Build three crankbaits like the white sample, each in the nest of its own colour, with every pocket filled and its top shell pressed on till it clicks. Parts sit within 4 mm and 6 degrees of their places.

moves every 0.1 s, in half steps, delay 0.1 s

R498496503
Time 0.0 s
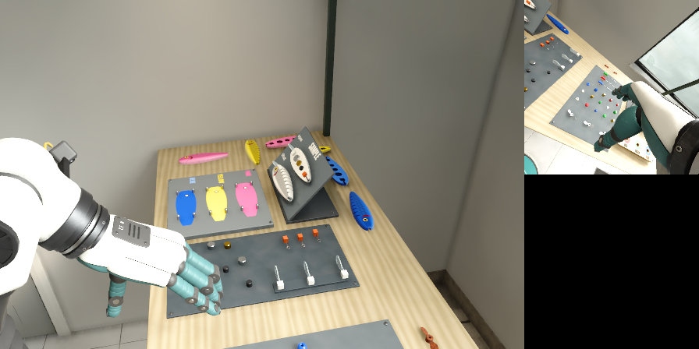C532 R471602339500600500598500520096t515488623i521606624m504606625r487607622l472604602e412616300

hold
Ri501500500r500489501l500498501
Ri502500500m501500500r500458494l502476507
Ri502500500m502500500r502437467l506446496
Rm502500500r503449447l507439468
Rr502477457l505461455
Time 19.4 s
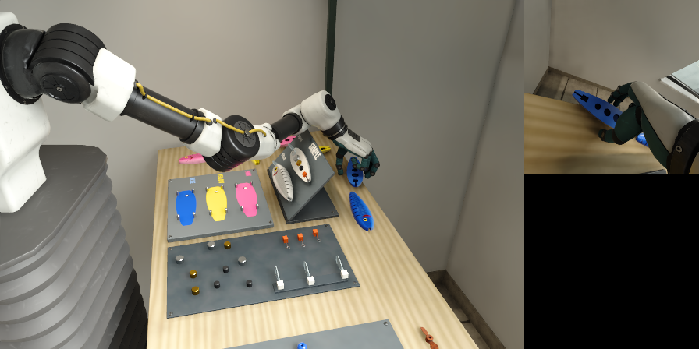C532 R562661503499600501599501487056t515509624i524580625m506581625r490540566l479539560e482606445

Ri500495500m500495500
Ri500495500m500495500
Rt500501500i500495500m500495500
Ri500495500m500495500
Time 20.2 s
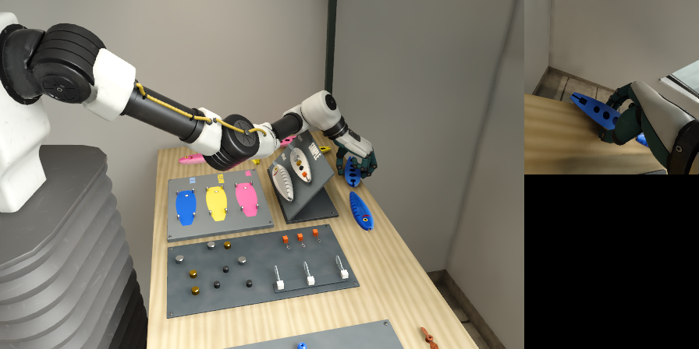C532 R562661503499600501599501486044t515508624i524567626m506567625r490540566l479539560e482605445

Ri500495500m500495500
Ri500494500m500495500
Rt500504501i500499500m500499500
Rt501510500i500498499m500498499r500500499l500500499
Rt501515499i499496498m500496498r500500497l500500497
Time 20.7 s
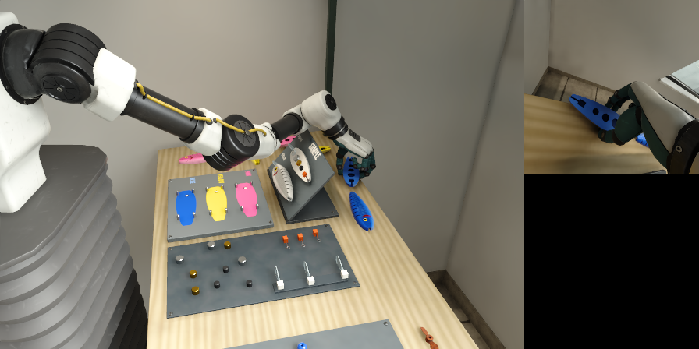C532 R562661503499600501599501486040t515508624i524563626m506564626r490540566l479539560e482605445

Rt501519498i499493498m500494497l501500497
R497500498m500493497r500500497
R497488498t501519498i499491498m500491497r500500497l501501498
R497470498t501518498l500500498
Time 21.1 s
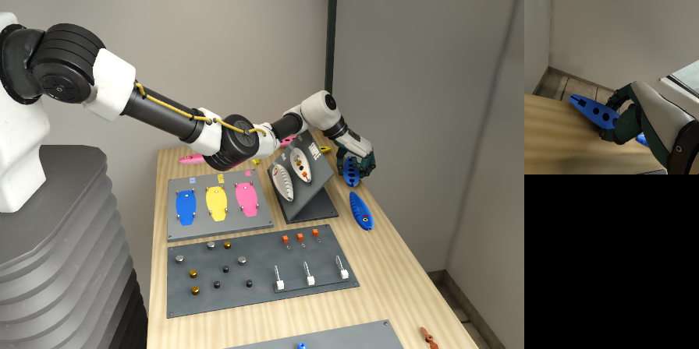C532 R562661503499600501599501486038t515511624i524563626m506564625r490540563l479540557e482606445

R493444499498496499500r500500497l500500498
R485426503500492500500r500500497l500500498
R473422512500482500500
R461432520500472500500t502518498i498491497r500501497l500501498
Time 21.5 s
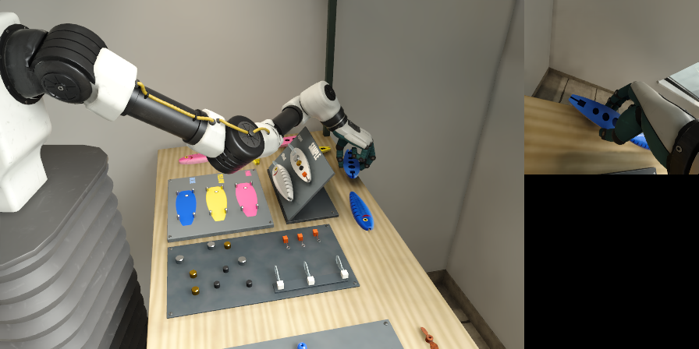C532 R560651503500600500599500490037t515511624i524563626m507564626r490540560l479540554e486604439

R454444525500466500500
R453454524500466500500
R462466518500472500500r500501499l500501498
R474476513502480501500
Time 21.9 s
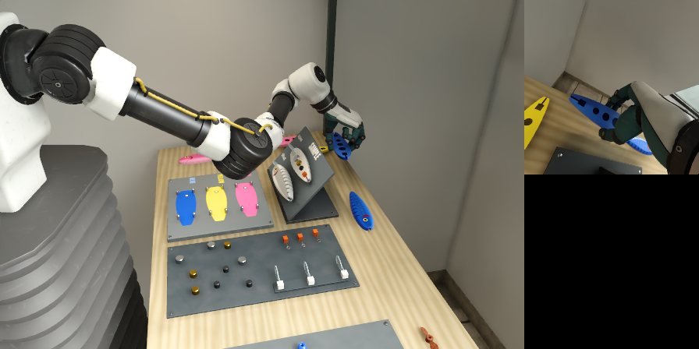C532 R552641508500600500599500512037t515511624i524563626m507564626r490541557l478541552e490602432

R485484506502488501500
R493492502r499501499
hold
hold
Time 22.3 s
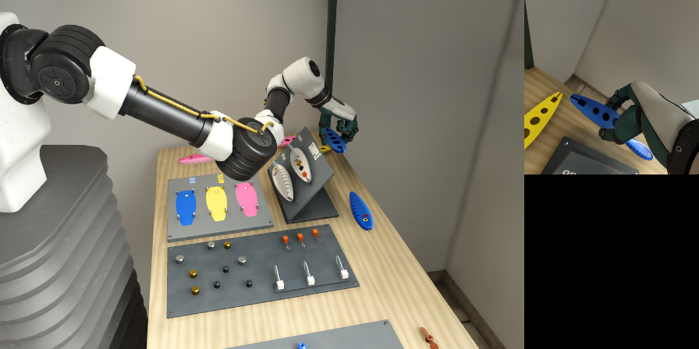C532 R550639509500600500598500519037t515511624i524563626m507564626r490542557l478542551e491601430

hold
R498490499
R498478499e498484506
R498458499e495468506
R498442499e495454506
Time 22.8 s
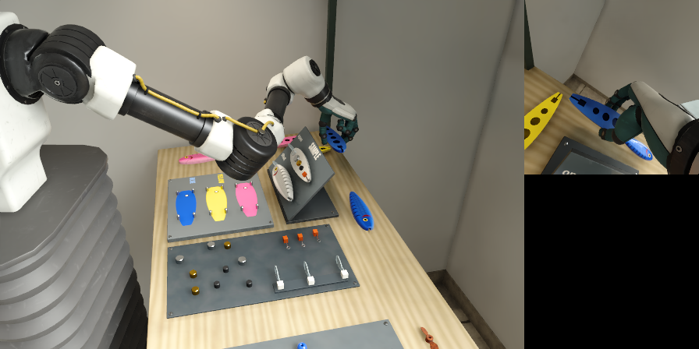C532 R550638509500600500598500519037t515511624i524563626m507564626r490542556l478542551e491600430

R497440498e496452505
R497448498e496456505
R497456498e493458505
R497460498e493460505
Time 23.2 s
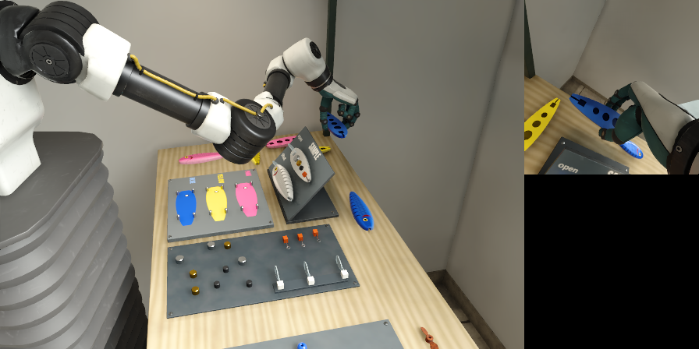C532 R550626509500600501598500519037t515511624i524563626m507564626r490542556l478542551e490589431

R497462500e492460507
R498476499e492474507
R497492498
hold
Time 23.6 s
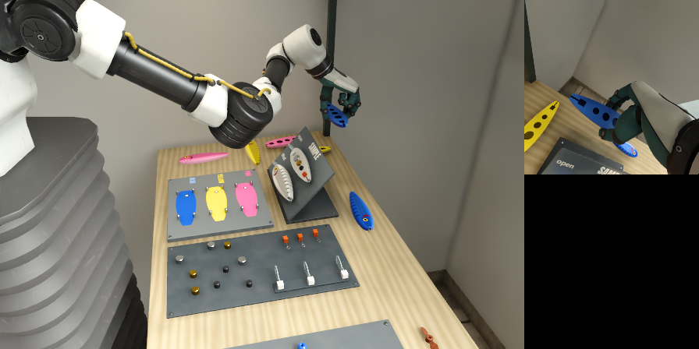C532 R550620509500600501598500519037t515511624i524563626m507564626r490542556l478542551e489583431

hold
hold
hold
R468498505500482500500
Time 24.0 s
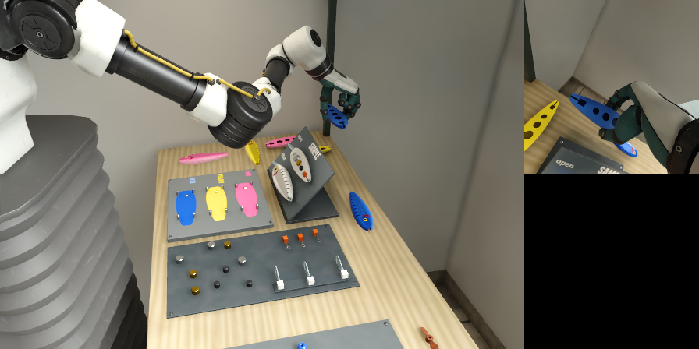C532 R550621509500600500598500519037t515511624i524563626m507564626r490542556l478542551e489583431

R436506510500464500500
R406512512500448500500
R396512514500442500500
R388514515500436500500
